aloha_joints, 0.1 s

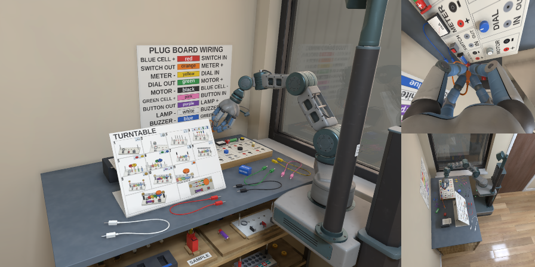R joints 48 -54 34 71 -40 50 -72, 673 79 162, 25 44 -86, -44 85 30, 17, tips 0 -18 157, 17 0 157, 0 18 157, -18 0 157. Torso joints 562. Base. Camera -468 866 610, 81 -49 -33, -51 -86 2
[0.840, -0.935, 0.589, 1.240, -0.690, 0.868, -1.250, 0.11, 0.000, -0.018, 0.157, 0.017, 0.000, 0.157, 0.000, 0.018, 0.157, -0.018, 0.000, 0.157, 0.562, 0.000, 0.000, 0.000]

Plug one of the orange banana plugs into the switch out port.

[0.873, -0.892, 0.705, 1.239, -0.735, 0.824, -1.409, 0.01, 0.000, -0.018, 0.157, 0.017, 0.000, 0.157, 0.000, 0.004, 0.150, -0.005, 0.000, 0.150, 0.562, 0.000, 0.000, 0.000]
